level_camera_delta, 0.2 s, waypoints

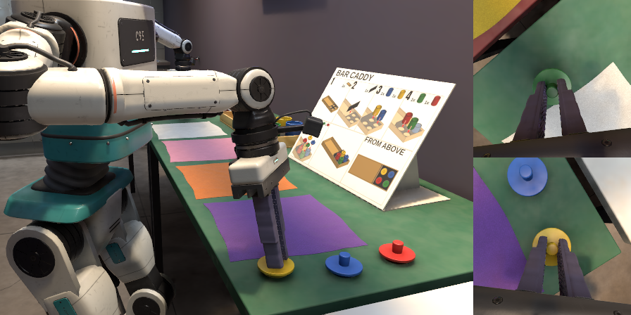R 66 331 574, 19 98 -8, -38 0 -92, 16. L -215 315 1727, 0 100 0, 98 0 -19, 16. Base. Camera 361, 0 29 96, 100 -1 0

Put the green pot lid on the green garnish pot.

R500474500500500500494 L515426484499500499493
